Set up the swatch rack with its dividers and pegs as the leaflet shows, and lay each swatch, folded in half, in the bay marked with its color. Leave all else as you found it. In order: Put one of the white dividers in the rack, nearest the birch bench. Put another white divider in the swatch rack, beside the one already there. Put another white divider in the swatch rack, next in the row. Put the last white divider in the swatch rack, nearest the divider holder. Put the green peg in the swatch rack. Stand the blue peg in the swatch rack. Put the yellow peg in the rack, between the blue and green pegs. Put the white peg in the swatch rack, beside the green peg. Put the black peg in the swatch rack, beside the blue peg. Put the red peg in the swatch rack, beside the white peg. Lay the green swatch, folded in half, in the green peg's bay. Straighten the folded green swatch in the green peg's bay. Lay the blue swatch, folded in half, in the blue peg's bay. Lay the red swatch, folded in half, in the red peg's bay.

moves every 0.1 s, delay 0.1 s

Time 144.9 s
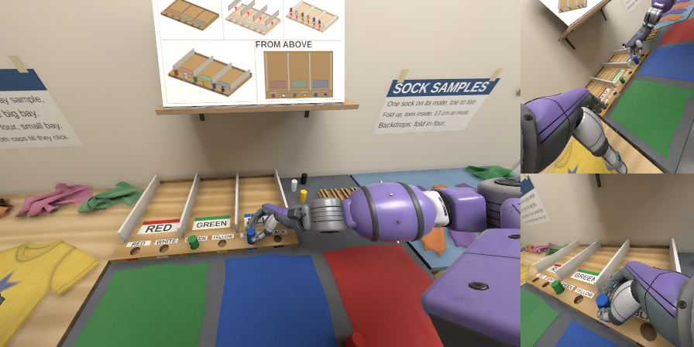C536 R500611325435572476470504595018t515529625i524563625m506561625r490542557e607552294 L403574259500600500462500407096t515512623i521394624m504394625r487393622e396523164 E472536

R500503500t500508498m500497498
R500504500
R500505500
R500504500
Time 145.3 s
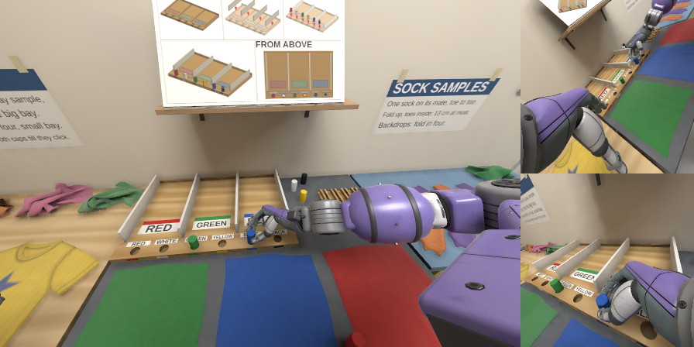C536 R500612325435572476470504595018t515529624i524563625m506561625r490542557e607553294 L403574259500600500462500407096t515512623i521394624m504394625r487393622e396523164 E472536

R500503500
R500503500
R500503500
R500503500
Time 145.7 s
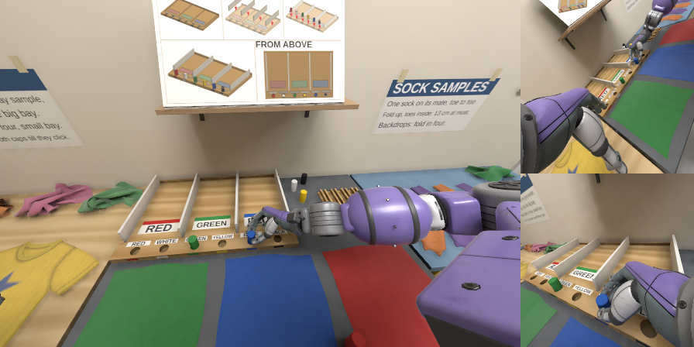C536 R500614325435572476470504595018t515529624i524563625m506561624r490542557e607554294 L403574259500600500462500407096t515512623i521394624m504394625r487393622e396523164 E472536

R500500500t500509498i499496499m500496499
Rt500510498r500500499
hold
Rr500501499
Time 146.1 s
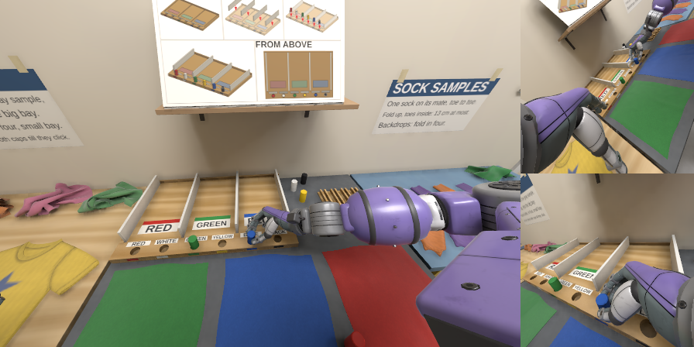C536 R500614325435572476470504595018t515529624i524563625m506561625r490542557e607554294 L403574259500600500462500407096t515512623i521394624m504394625r487393622e396523164 E472536

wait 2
Rt500506498i499497499m500497499
Rt500502500i500499500m500499500
Rt500499500i500501500m500501500
Rt500499500i500502500m500502500
Rt500498500i500502500m500502500
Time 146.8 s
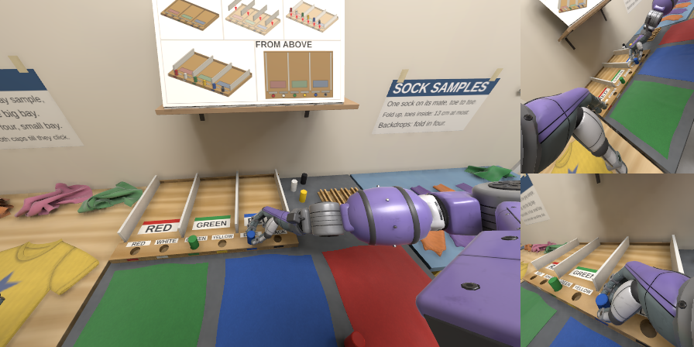C536 R500614325435572476470504595020t515528625i524564626m506562625r490543556e607554294 L403574259500600500462500407096t515512623i521394624m504394625r487393622e396523164 E472536

Rt500498500i500503500m500503500
Rt500494500i500506500m500507500r500499502
Rt500493500i500508500m500509500r500498505
Rr500497507
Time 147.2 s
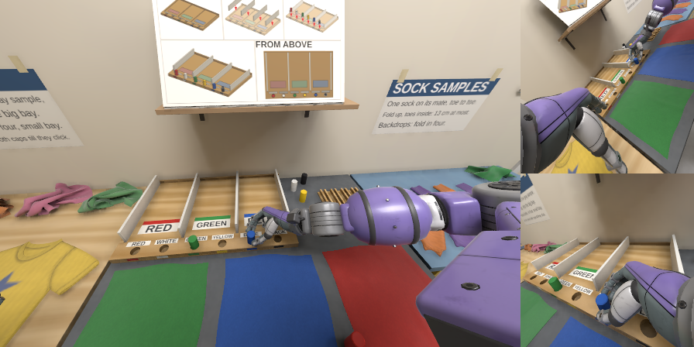C536 R500614325435572476470504595030t515524625i524569626m506568625r490543557e607554294 L403574259500600500462500407096t515512623i521394624m504394625r487393622e396523164 E472536

Rr500498506
Rr500499505
hold
hold
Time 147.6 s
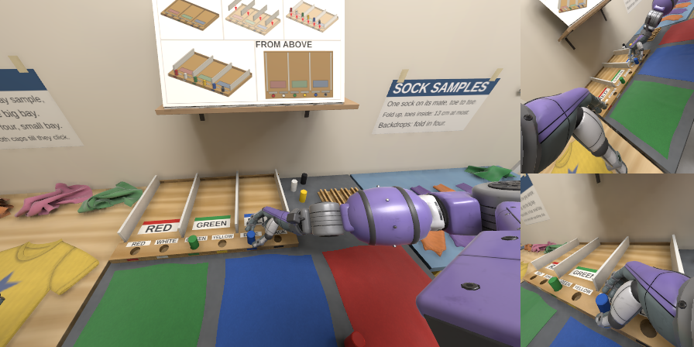C536 R500614325435572476470504595038t515520625i524574626m506573625r490540565e607554294 L403574259500600500462500407096t515512623i521394624m504394625r487393622e396523164 E472536

hold
R500492500
R500483500
R500473500
R502468501501500499500
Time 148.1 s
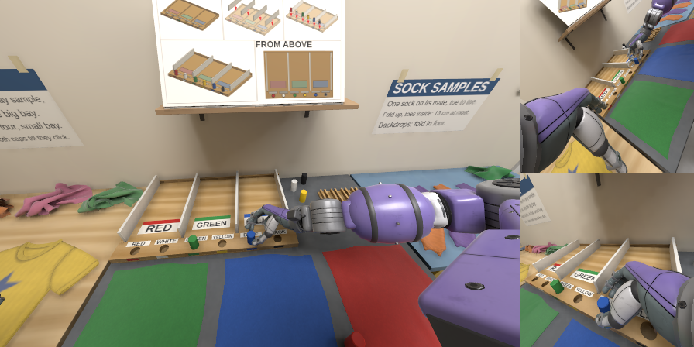C536 R500610325435572476470504595039t515520625i524574626m506573625r490540566e607552294 L403574259500600500462500407096t515512623i521394624m504394625r487393622e396523164 E472536

R509473505503498496500
R517483510505495493500
R521490512506494492500
R523496513507494491500
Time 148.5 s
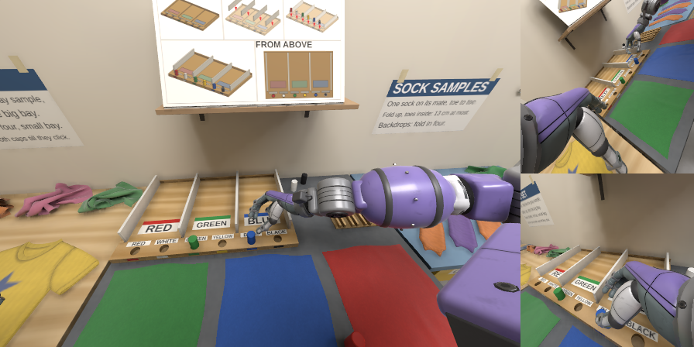C536 R504599328440577477467502594039t515520625i524574626m506573625r490540566e611545293 L403574259500600500462500407096t515512623i521394624m504394625r487393622e396523164 E472536

R524498513508494491500
R523499513508494491500
R523498513508494490500
R523498513508494490500
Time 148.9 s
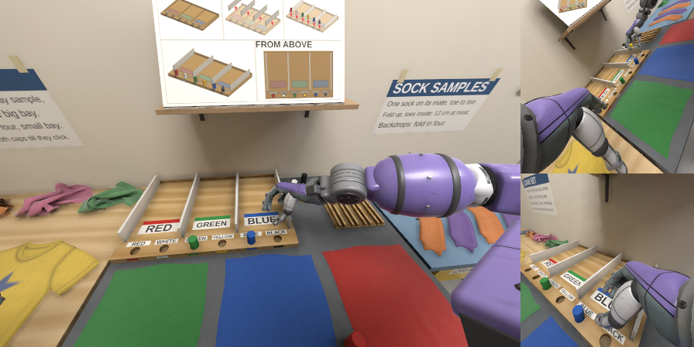C536 R514598333453586482458496591039t515520625i524574626m506573625r490540566e614540289 L403574259500600500462500407096t515512623i521394624m504394625r487393622e396523164 E472536

R523499512507495491500
R523499512507494491500
R524499513508494490500
R523499513508494490500
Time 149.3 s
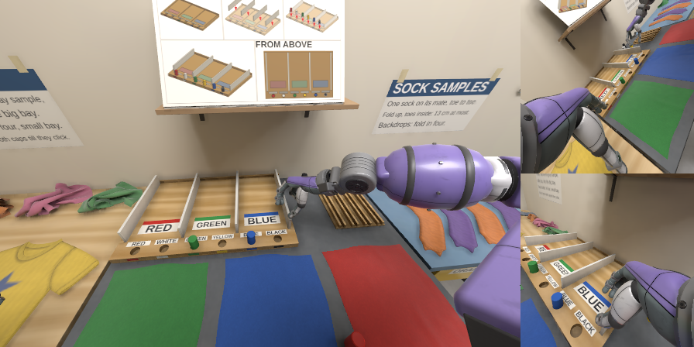C536 R525598339467594488450493586039t515520625i524574626m506573625r490540566e616537286 L403574259500600500462500407096t515512623i521394624m504394625r487393622e396523164 E472536

R523499515507494490500
R523500517506494491500
R520502523505495491500
R517504529503495492500
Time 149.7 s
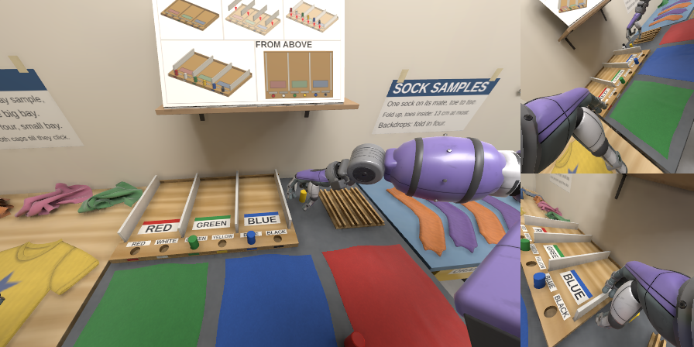C536 R536598346482598496441492580039t515520625i524574626m506573625r490540566e617535284 L403574259500600500462500407096t515512623i521394624m504394625r487393622e396523164 E472536

R515506533502495492500
R514506533502496492500
R513506532501496493500
R512508532501496494500
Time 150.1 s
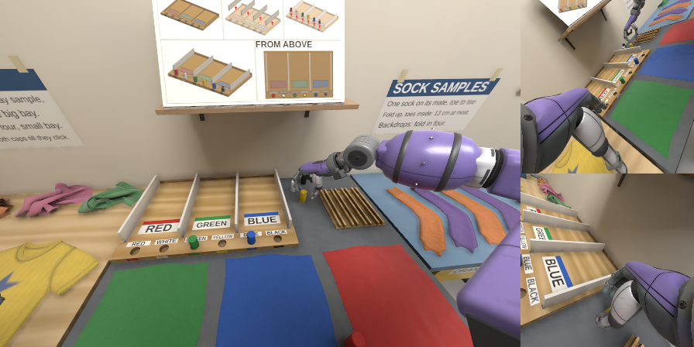C536 R543600359494600499435497576039t515520625i524574626m506573625r490540566e614539290 L403574259500600500462500407096t515512623i521394624m504394625r487393622e396523164 E472536

R507509526501498496500
R503509517501499498500e491504510
R501506508501500499500
R500501503
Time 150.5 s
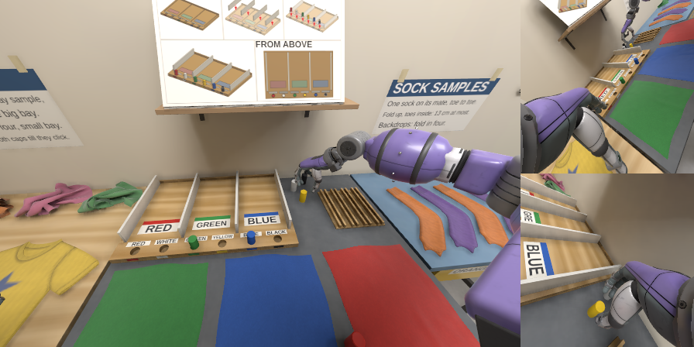C536 R547604370500600499431500573039t515520625i524574626m506573625r490540566e608543295 L403574259500600500462500407096t515512623i521394624m504394625r487393622e396523164 E472536

hold
hold
hold
R500502500
R500504500
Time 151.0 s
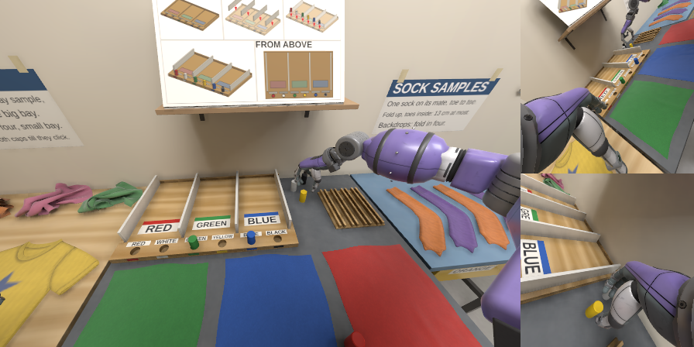C536 R547604371500600500432500573039t515520625i524574626m506573625r490540566e608543296 L403574259500600500462500407096t515512623i521394624m504394625r487393622e396523164 E472536

R500505500
R500506500
R499506500
R499506500
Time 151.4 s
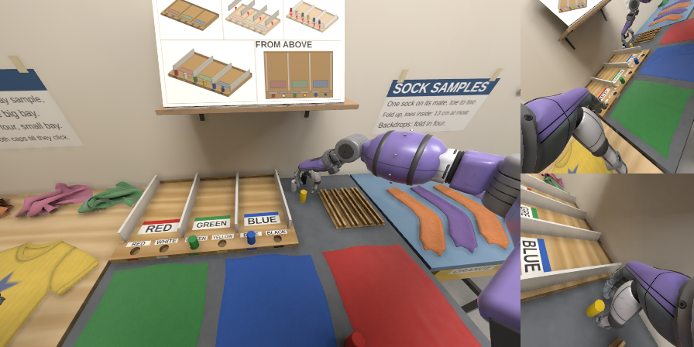C536 R547606371500600500432500573039t515520625i524574626m506573625r490540566e608544296 L403574259500600500462500407096t515512623i521394624m504394625r487393622e396523164 E472536

R500505500
R500505501
R500506501
R500506500
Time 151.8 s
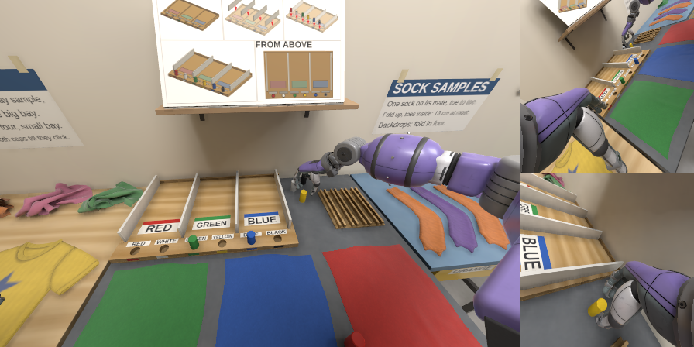C536 R547609372500600500432500573039t515520625i524574626m506573625r490540566e607545297 L403574259500600500462500407096t515512623i521394624m504394625r487393622e396523164 E472536

R500505500
R500505501
R500506501
R499506500
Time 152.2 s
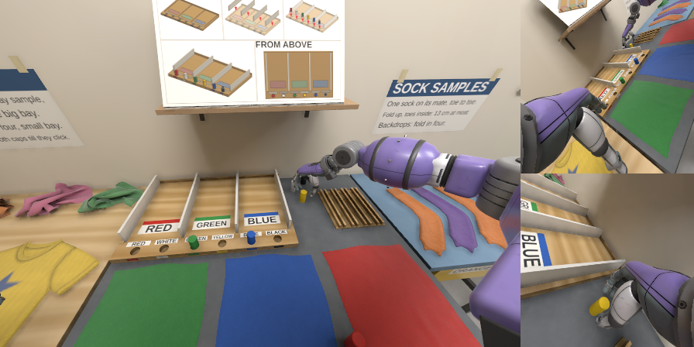C536 R547611372500600500432500573039t515520625i524574626m506573625r490540566e607545297 L403574259500600500462500407096t515512623i521394624m504394625r487393622e396523164 E472536

R499506500
R500506500
R500505500
hold
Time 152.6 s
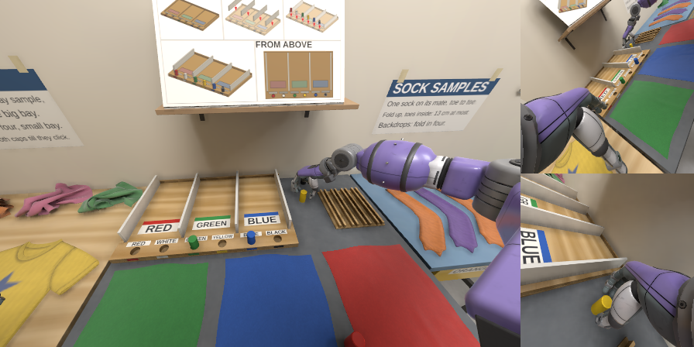C536 R546614372500600500432500573039t515520625i524574626m506573625r490540566e606546297 L403574259500600500462500407096t515512623i521394624m504394625r487393622e396523164 E472536

R500501500
hold
hold
Rt500505500i500496500m500497501
Rt500507500i500494500m500496501
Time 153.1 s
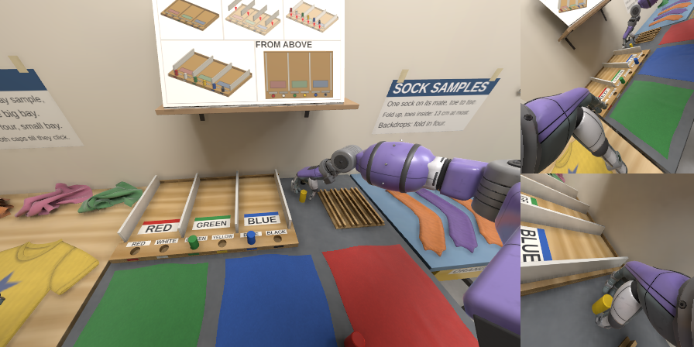C536 R546615372500600500432500573038t515520625i524574626m506573625r490540566e606547297 L403574259500600500462500407096t515512623i521394624m504394625r487393622e396523164 E472536

Ri500494500m500495500
Rt500506500i500494500m500494500
Rt500505500i500494500m500494500
Rt500505500i500494500m500494500
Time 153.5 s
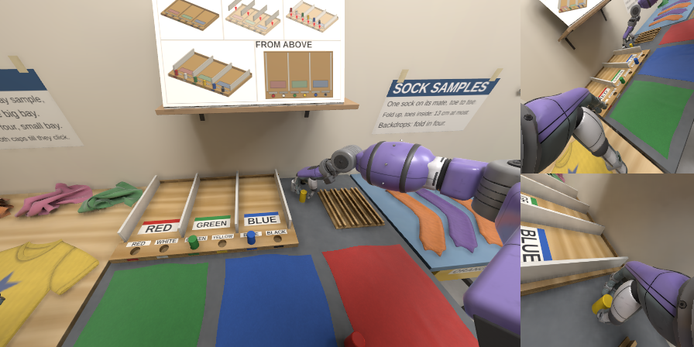C536 R546615372500600500432500573023t515528625i524566626m506566626r490540566e606547297 L403574259500600500462500407096t515512623i521394624m504394625r487393622e396523164 E472536

Rt500505500i500494500m500494500
Rt500501499i499499499m500494499
Rt500505498i499497499m500498499
Rt501511497i499495498m500497498r500500498
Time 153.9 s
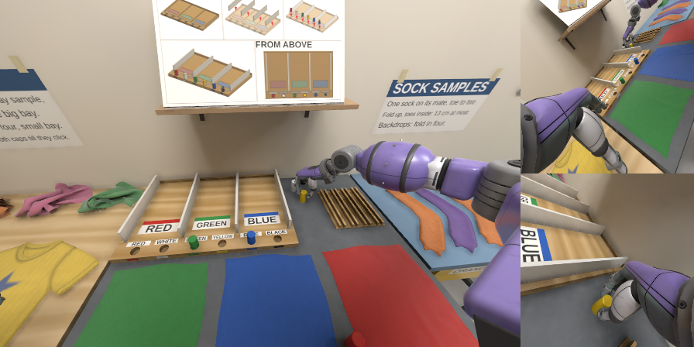C536 R546614372500600500432500573019t515528625i524563626m506561626r490540566e606547297 L403574259500600500462500407096t515512623i521394624m504394625r487393622e396523164 E472536

Rt501515496i499494498m500496497r500500497
Rt501512497m500496498
Rt501511497r500500497
Rr500500497
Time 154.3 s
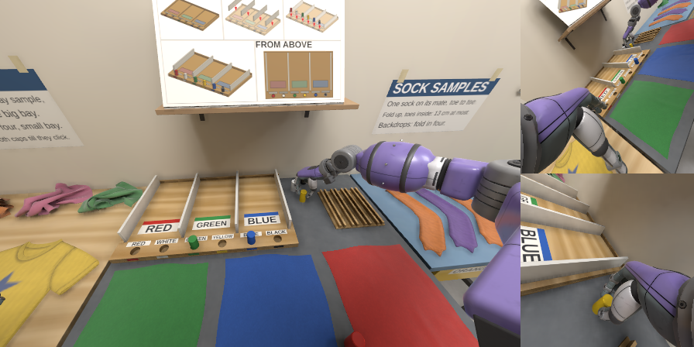C536 R546615372500600500432500573017t515530624i524563625m507562625r490540563e606547297 L403574259500600500462500407096t515512623i521394624m504394625r487393622e396523164 E472536

hold
Rr500500497
hold
R500498500t501512497m499495498r500501497
R500491500
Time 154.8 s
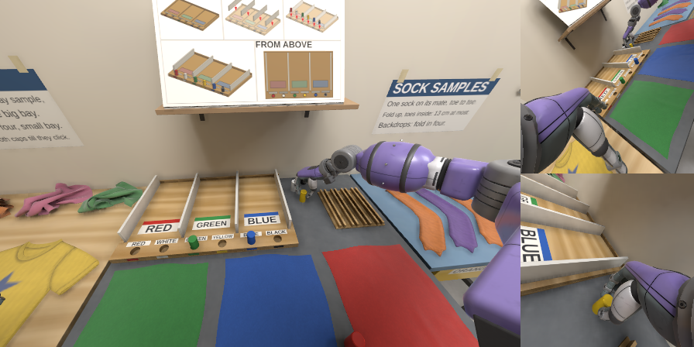C536 R546615372500600500432500573017t515530624i524563625m507562625r490540559e606547297 L403574259500600500462500407096t515512623i521394624m504394625r487393622e396523164 E472536

R500482498500499500500i499493499
R501477488500498500500i499493498r500501499
R501477478500497500500t501512497
R502483469500496500500t501513497i499492498m500494498r500501499
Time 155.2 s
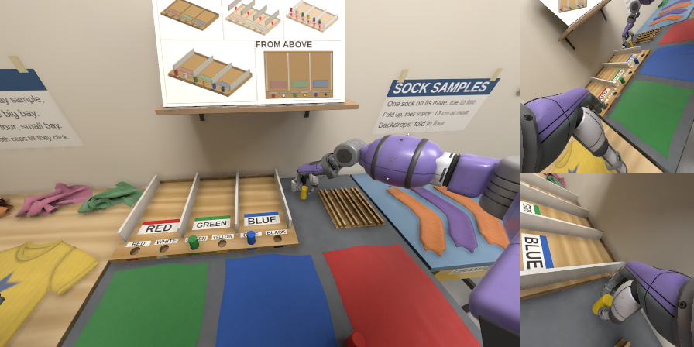C536 R547608370500600500431500572017t515531624i524563626m506562625r490541557e608544295 L403574259500600500462500407096t515512623i521394624m504394625r487393622e396523164 E472536

R502488464500496500500t501514496i499492498r500501499
R502491461499496500500
R501492461499495500500
R499492462499495500500
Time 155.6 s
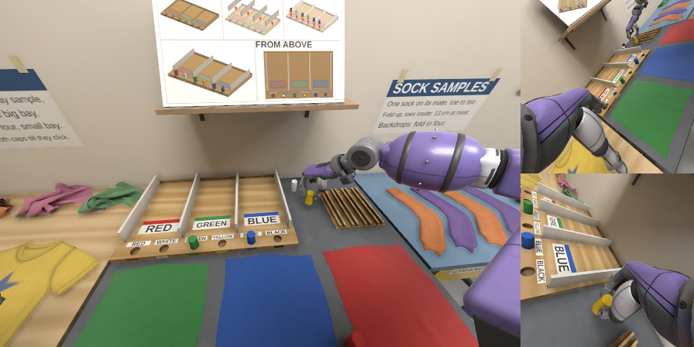C536 R547602355500600501427500568016t515531625i524562626m506562625r490543556e616537287 L403574259500600500462500407096t515512623i521394624m504394625r487393622e396523164 E472536

R495493462499494500500
R487495466499493500500
R479497469499493501500
R474498472499493501500
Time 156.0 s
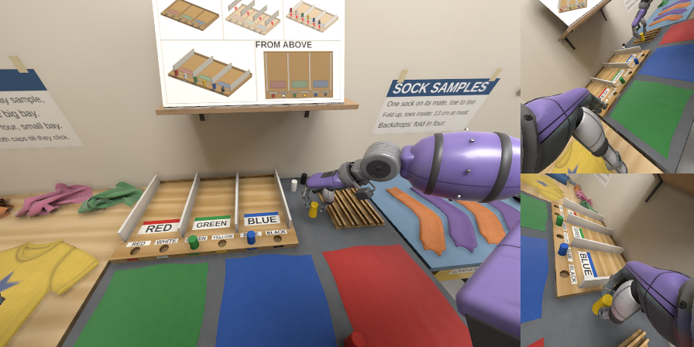C536 R545598338501600501421500561016t515531625i524562626m506562625r490543556e620530279 L403574259500600500462500407096t515512623i521394624m504394625r487393622e396523164 E472536

R471498475500493500500
R467499482500494500500
R463500490499495500500
R460500495499495500500
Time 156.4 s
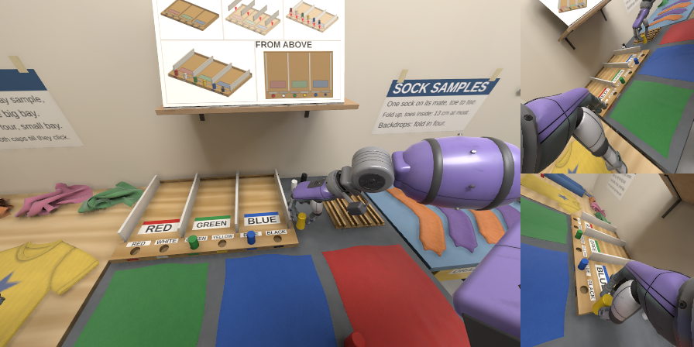C536 R532598328500600501415500553016t515531625i524562626m506562625r490543556e618533283 L403574259500600500462500407096t515512623i521394624m504394625r487393622e396523164 E472536

R461500496500495500500
R460500496500495500500e475520529
R461500496500496501500
R461500496501495501500
